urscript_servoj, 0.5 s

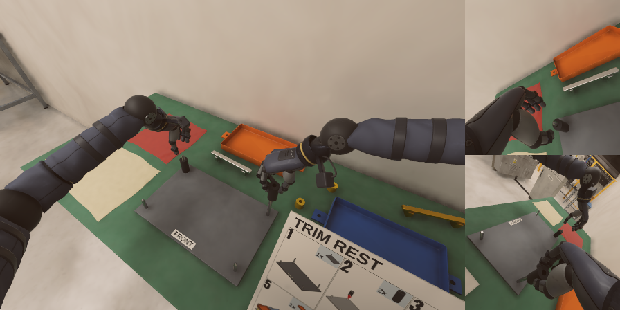R joints 102 44 -116 109 105 -35 -20, 481 -87 148, 0 0 -100, 26 97 0, 19, tips 14 27 125, 21 60 126, 4 61 126, -12 54 122, -28 56 109. L joints 58 38 -53 87 50 -69 24, 652 204 134, 0 0 -100, -97 26 0, 49, tips 15 -15 125, 21 -78 126, 4 -78 125, -12 -79 122, -27 -80 109. Torso joints 752. Base. Head 3 45. Camera 132 5 616, 71 4 -71, 5 -100 0
servoj([1.7774, 0.7715, -2.0220, 1.9063, 1.8328, -0.6144, -0.3535]) # right
rq_move(205) # right
set_thumb([0.014, 0.027, 0.125]) # right
set_index([0.021, 0.060, 0.126]) # right
set_middle([0.004, 0.061, 0.126]) # right
set_ring([-0.012, 0.054, 0.122]) # right
set_little([-0.028, 0.056, 0.109]) # right
servoj([1.0117, 0.6719, -0.9301, 1.5200, 0.8719, -1.1972, 0.4153]) # left
rq_move(126) # left
set_thumb([0.015, -0.015, 0.125]) # left
set_index([0.021, -0.078, 0.126]) # left
set_middle([0.004, -0.078, 0.125]) # left
set_ring([-0.012, -0.079, 0.122]) # left
set_little([-0.027, -0.080, 0.109]) # left
set_torso([0.752])
set_base([0.000, 0.000, 0.0000])
set_head([0.0529, 0.7845])

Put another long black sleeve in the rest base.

servoj([1.7665, 0.7775, -2.0254, 1.9181, 1.8188, -0.5979, -0.3460]) # right
rq_move(244) # right
set_thumb([0.018, 0.048, 0.118]) # right
set_index([0.020, 0.045, 0.120]) # right
set_middle([0.004, 0.054, 0.123]) # right
rq_move(125) # left
set_index([0.021, -0.079, 0.126]) # left
set_middle([0.004, -0.079, 0.125]) # left
set_little([-0.027, -0.081, 0.109]) # left
set_base([0.000, 0.000, -0.0002])
